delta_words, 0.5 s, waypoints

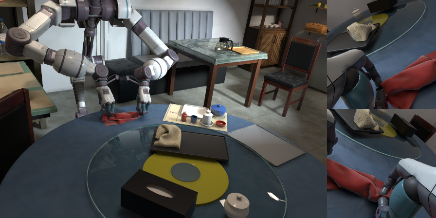R -242 767 1460, 5 100 0, 37 -2 -93, 0, tips 24 48 134, 27 68 136, 9 56 79. L -68 776 1519, -13 99 -7, -46 0 89, 0, tips 24 -43 133, 28 -71 134, 9 -55 79. Base. Camera 794, 4 43 90, 100 -9 0

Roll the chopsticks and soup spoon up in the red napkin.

R left 5 up 10 away 6 ccw 2 tipright 1 open 1t501507497i501493497m500500500 L left 8 up 11 away 11t501495498i500503499m500500500 B500500500
